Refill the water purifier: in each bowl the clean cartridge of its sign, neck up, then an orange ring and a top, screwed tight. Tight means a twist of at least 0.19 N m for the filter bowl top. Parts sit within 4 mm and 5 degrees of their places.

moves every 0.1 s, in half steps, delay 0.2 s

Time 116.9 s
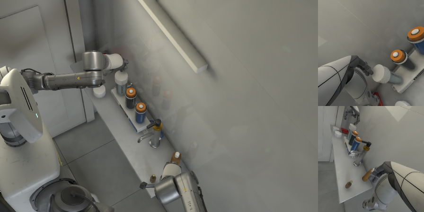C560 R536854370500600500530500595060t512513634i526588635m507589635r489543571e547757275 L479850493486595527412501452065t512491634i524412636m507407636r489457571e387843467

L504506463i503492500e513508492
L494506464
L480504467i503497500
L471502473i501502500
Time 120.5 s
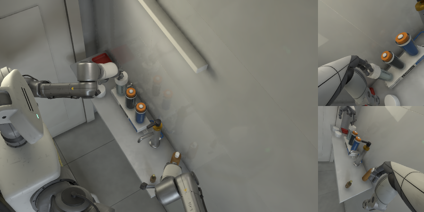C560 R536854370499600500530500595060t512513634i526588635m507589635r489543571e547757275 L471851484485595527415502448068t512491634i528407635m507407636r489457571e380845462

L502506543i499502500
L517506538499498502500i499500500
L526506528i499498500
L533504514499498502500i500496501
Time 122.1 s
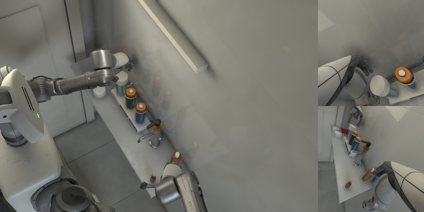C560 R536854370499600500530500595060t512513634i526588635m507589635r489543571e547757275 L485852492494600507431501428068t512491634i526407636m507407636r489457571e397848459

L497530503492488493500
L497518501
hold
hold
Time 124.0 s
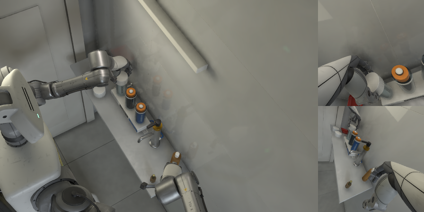C560 R536854370499600500530500595060t512513634i526588635m507589635r489543571e547757275 L485858492500600501421500439052t513484634i526416636m506416635r489457568e387847461

L498498499498570499500t501474495r500500497
L498498499501546498500t501473495r500499497
Lt501474495r500499497
Lt501474495m502512497r500499497
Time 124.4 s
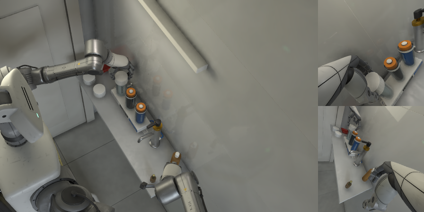C560 R536854370499600500530500595060t512513634i526588635m507589635r489543571e547757275 L485858493500600501401500483050t513483634i525415636m505418635r489456564e380838472

L498498493498504499500t501474495r500499498
Lt500474495r500499499
Lt500474494r500498499
Lt500480496i500511498m501509497r500499499
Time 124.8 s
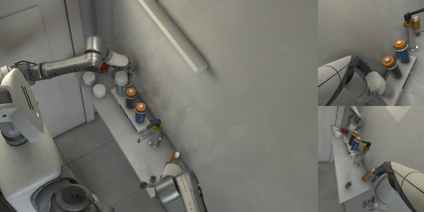C560 R536854370499600500530500595060t512513634i526588635m507589635r489543571e547757275 L485858493500600501401501486050t513483634i525415636m505418635r489455561e380838472

L499498491500506500500t500493499i500504499m501503499r500501500
L499498491500508500500t500501500i500500501m500500501
Li500500501m501500500
Lt500501500i500499500m500500499
L499498497m500500499
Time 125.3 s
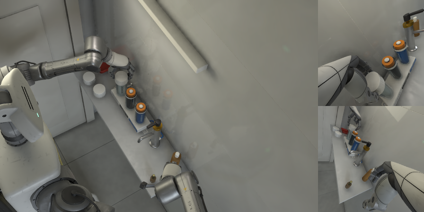C560 R536854370499600500530500595060t512513634i526588635m507589635r489543571e547757275 L485858493500600501401501488054t513485634i525413636m505415636r489455561e380837473

L498494499t500502500i500497499m500498500
L497480501t499506500i500494500m501493500r500501503
L491466507t499509500i500492500m502489500r500501506
L476458527t498509500i501491500m502489500r500501506
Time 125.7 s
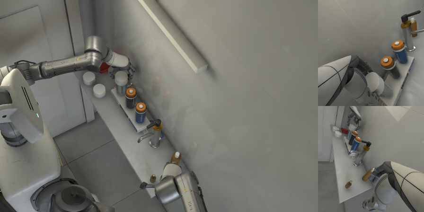C560 R536854370499600500530500595060t512513634i526588635m507589635r489543571e547757275 L485858492500600500401500490058t513486634i525411635m505413636r489455561e380837474

L457462551500502500500t499507500i501493500m501492500r500501506
L439484566r500500505
L424510567500504500500i500499500m500499500e441478505
L413534554
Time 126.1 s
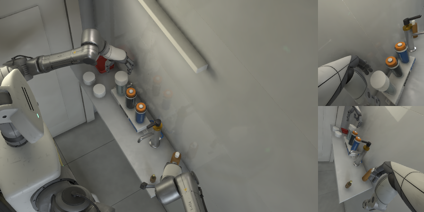C560 R536854370499600500530500595060t512513634i526588635m507589635r489543571e547757275 L479850499501600501400501490080t511497634i526401636m507401636r489457569e373831478

L412546539500504500500
L410556528
L413562518500502500500
L421572513500502500500
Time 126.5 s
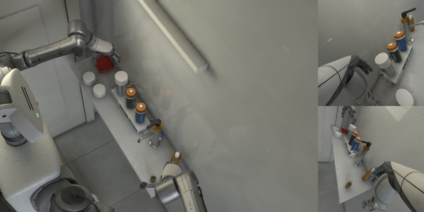C560 R535854370499600500530500595060t512513634i526588635m507589635r489543571e547757275 L462858510501600500400501493081t511498634i526400636m507400636r489456571e358829474

L433580510499504502500
L451580508
L469572504e493518472
L485556501
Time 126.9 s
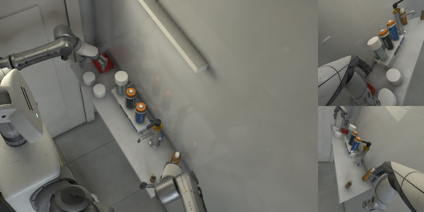C560 R535854370499600500530500595060t512513634i526588635m507589635r489543571e547757275 L447873513500600500400500495081t511498634i526400636m507400636r489456571e348829467

L494538500
L496518499
hold
L499498497
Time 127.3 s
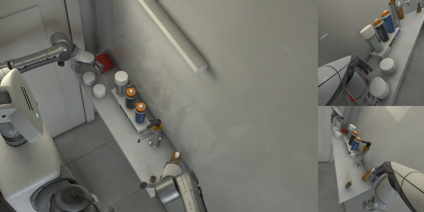C560 R536854370499600500530500595060t512513634i526588635m507589635r489543571e547757275 L444884513500600500400500495081t511498634i526400636m507400636r489456571e348832463

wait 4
L501498498
hold
hold
hold
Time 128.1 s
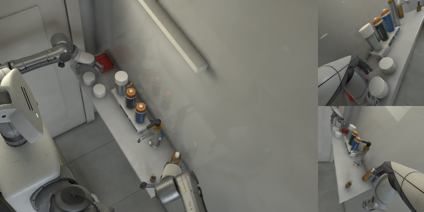C560 R536854370499600500530500595060t512513634i526588635m507589635r489543571e547757275 L444884513500600500400500495081t511498634i526400636m507400636r489456571e348832463

L498508499t500497500i500502500m500503500
L498520499t501496500i500504500m500505500
L499530497t501496500m500505500
L499530497t501496500i500504500m500505500
L499528497t501496500i500504500m500505500
